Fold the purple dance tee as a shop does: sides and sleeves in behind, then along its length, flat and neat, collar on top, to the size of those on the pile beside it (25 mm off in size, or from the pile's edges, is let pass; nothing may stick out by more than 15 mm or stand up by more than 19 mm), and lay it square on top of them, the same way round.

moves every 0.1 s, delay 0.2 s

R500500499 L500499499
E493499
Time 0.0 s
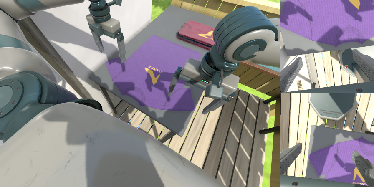C560 R541602296500600500417500555128e622550281 L462602360500600500583500445128e379547351 E533560

E474495
E447490
E416484
R501499498 E387479
E362474
E344471
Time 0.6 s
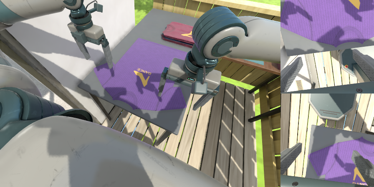C557 R525603304500600500406500535128e608551308 L434603348500600500594500465128e355548320 E520557

E335469
E333468
E339469
E353472
E375477
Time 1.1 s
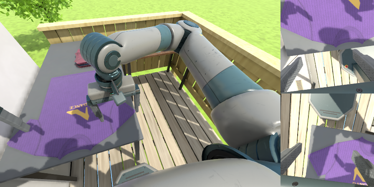C548 R463605301500600500411500455128e516553365 L368606264500600500589500545128e336550187 E473548

L502499500 E403482
E436488
hold
hold
hold
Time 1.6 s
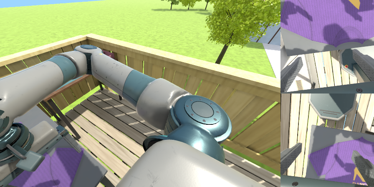C542 R430608270500600500451500413128e439556353 L371608187500600500550500587128e386553105 E439542

hold
hold
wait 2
B500498501
B499492504
B499484509
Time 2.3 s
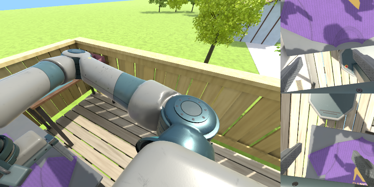C542 R429608269500600500452500412128e437556352 L372608185500600500548500588128e388553103 E438542

B498474513
B497465517
B496457522
B497451526
B497445529
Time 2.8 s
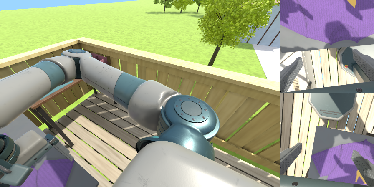C542 R430608270500600500452500412128e437556352 L372608186500600500548500588128e388553103 E438542

B496439532
B496435534
B496431536
B496429537
B495427538
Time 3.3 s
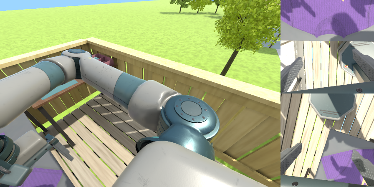C542 R429608269500600500452500412128e437556352 L372608185500600500548500588128e388553103 E438542

R501500500 B496427538
B496428537
B496431536
B496434534
B496438532
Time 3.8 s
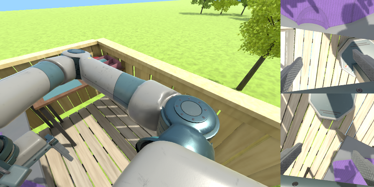C542 R429608269500600500452500412128e437556351 L372608185500600500548500588128e388553103 E438542

B496444530
B496450527
B497457523
B498464518
B498473514
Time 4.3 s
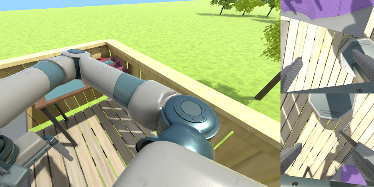C542 R429608269500600500452500412128e436556352 L372608185500600500548500588128e388553103 E438542

B498482510
B499491505
hold
hold
hold
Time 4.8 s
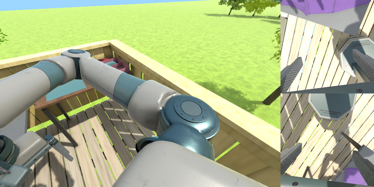C542 R429608269500600500452500412128e437556352 L372608185500600500548500588128e388553103 E438542

hold
hold
hold
B503496505
B508489513
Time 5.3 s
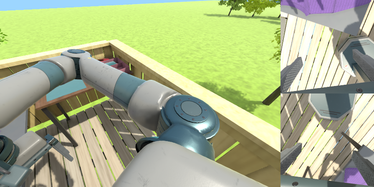C542 R429608269500600500452500412128e437556352 L372608185500600500548500588128e388553103 E438542

B513481523
B518474532
B524467540
B529461547
B533457554
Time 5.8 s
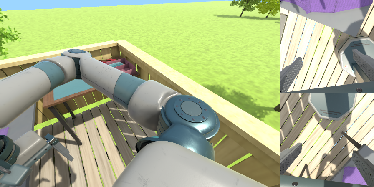C542 R429608270500600500452500412128e437556352 L372608186500600500548500588128e388553104 E438542

B536453560
B539449565
B542445568
B544444571
B545443572
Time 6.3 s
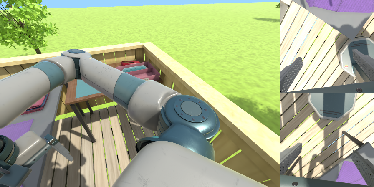C542 R429608269500600500452500412128e440556350 L372608185500600500548500588128e385553103 E438542

B544443573
B543443571
B542445569
B540448565
B537452561
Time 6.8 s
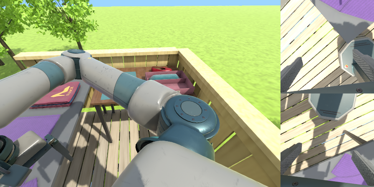C542 R429608269500600500452500412128e437556352 L372608185500600500548500588128e388553103 E438542

B534456555
B529461549
B524467542
B519474533
B514480524
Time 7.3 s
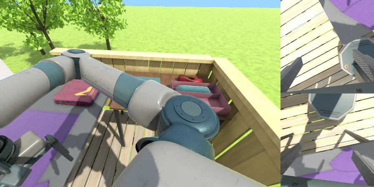C542 R429608269500600500452500412128e437556351 L372608185500600500548500588128e388553102 E438542

B509487516
B504494508
B505494506
B511487511
B521476522
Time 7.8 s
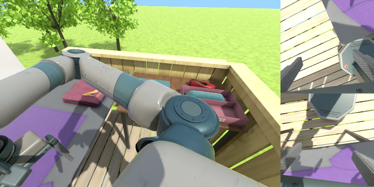C542 R429608269500600500452500412128e437556352 L372608185500600500548500588128e388553103 E438542

B530466530
B537458536
B541454540
B543452544
B543452545
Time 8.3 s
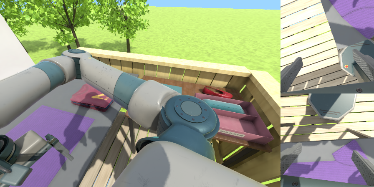C542 R429608269500600500452500412128e437556352 L372608185500600500548500588128e388553103 E438542

B541454543
B537459538
B531465532
B524472525
B516481517
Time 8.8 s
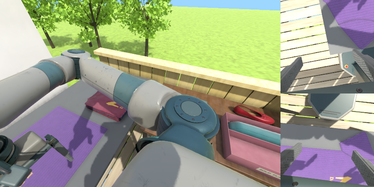C542 R429608269500600500452500412128e437556351 L372608185500600500548500588128e388553102 E438542

hold
hold
hold
hold
hold
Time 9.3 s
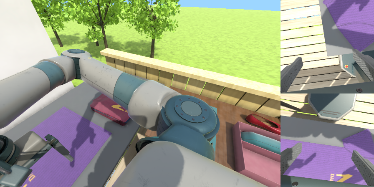C542 R429607269500600500452500412128e437556352 L372608185500600500548500588128e388553104 E438542

hold
hold
hold
E501500
E515504
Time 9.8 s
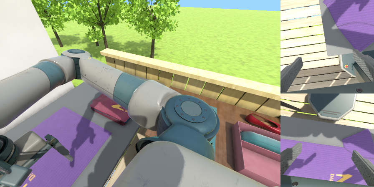C542 R429608269500600500452500412128e437556352 L372608185500600500548500588128e388553103 E438542

E543511
E578520
E609529
E629534
E633535
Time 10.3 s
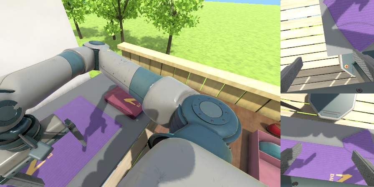C546 R441606285500600500431500427128e470554363 L365606219500600500569500573128e360551135 E453546

E621531
E593524
E556515
hold
hold
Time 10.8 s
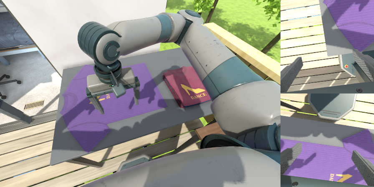C554 R480603307500600500403500477128e547551357 L380604294500600500597500523128e330548226 E486554

hold
hold
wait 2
R507503505500498500500e512494500 L502502503500502500500
R513506510500496500495e524488500 L503505506500505500495
R520509517500493500500 L504509511500507500500
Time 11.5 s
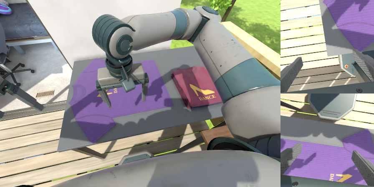C555 R483603308500600500402500479128e552551356 L382603298500600500598500519128e330548232 E488555

R525511521500491500496 L505511513500509500496
R528513524500490500500 L506513515500510500500
R531515527500488500495 L506515517500512500495
R533517529500487500500 L506517519501513500500
R536519530500486500494 L506518520501514500494
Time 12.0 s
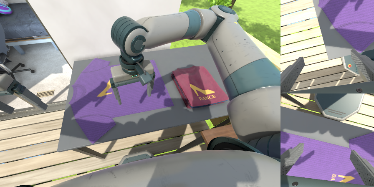C555 R495609319500600499406500465114e568552355 L384609305500600499600500504114e330549239 E488555

R537521532501485500500 L506520520501515501500
R538522533501484500494 L506521520500516501494
R538523534501483500500 L506523521500518500500
R538524534501482500494 L506523521501518500494
R537525533501481500500 L506525521501519500500
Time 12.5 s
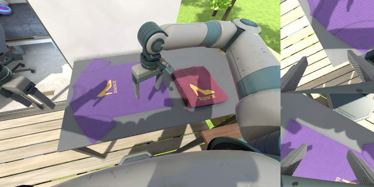C555 R509617332500600500416500446102e591560349 L386617313500600499599500483102e332552248 E488555

R536526532500480500493 L506525520501519500493
R535527531500480500500 L506527519500520500500e506508521
R534527530501480500494 L505527519501520500494e506507519
R532528528501480500500 L505527518501520500500
R530528526501480500493 L505527516501520500493
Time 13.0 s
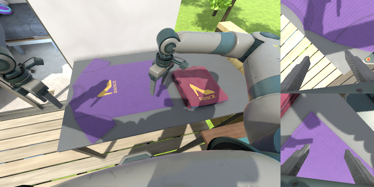C555 R524629346500600499435499424083e608566340 L388629322500600499589499455083e334556257 E488555

R527528524501480500500 L505527515501521500500
R524527522501479500494 L504528514501521500494
R522527520501480500500 L503528512500520501500
R520527518501480500494 L503527511500520501494
R518527515501481500500 L503526510501519500500
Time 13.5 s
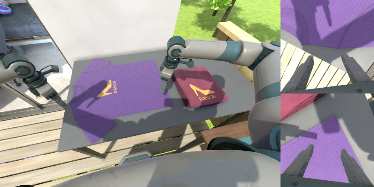C555 R536642356500600499461500408070e617570333 L390642329500600500571500430070e337561264 E488555

R516526513501481500494 L502526508501519500494
R513525511501482500500 L502525506501518500500
R511524509500483500495 L502524505500517500495
R508523508500484500500e501503499 L502522505500516500500
R507521506500484500496e500504499 L501521504500516500496e504506508
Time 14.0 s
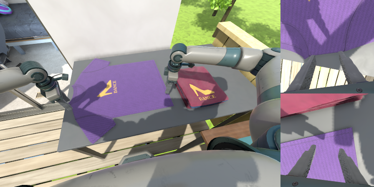C555 R543654363500600500491500400053e620574330 L391654333500600499547499412053e339566268 E488555

R505520504501485500500e500504499 L501520502501515500500
R504518502501487500497 L500518501501513500497
R503516501501488500500 L501516500501511500500
R502514500500490500500 L500514500500510500500
R501512501500491500500 L500512500500509500500
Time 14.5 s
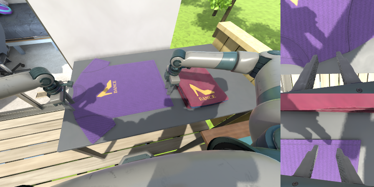C555 R544662364500600500510500400046e620576330 L391662334500600500529500404046e341569270 E488555

R500510500500493500500 L500510500500507500500
L501506499501505500500
R500502499500498500497 L501502499501502500497
R501500499500499500497 L500500499500501500497
L500499499500500500500
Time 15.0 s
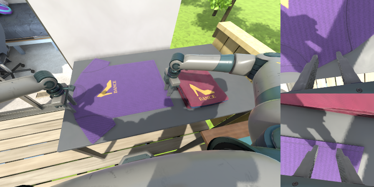C555 R545666364500600500520500402043e619578330 L391666334500600500519500402043e341571271 E488555

hold
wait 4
R500499498
hold
hold
hold
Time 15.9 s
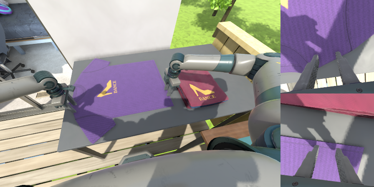C555 R545666364500600500520500402043e619578330 L391666334500600500519500402043e341571271 E488555

hold
R500503499 L500503499
R500507499 L500506499
R500510499 L500509499
R500510499 L500509499
R500508500 L500506499
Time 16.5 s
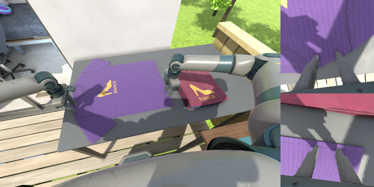C555 R545669364500600499520499402043e619579330 L391668334500600500519500402043e341572271 E488555

R501506500 L500504499
R500504499 L500502499
R500503499 L501503499
R500503499 L501502499
R500503499 L500503499
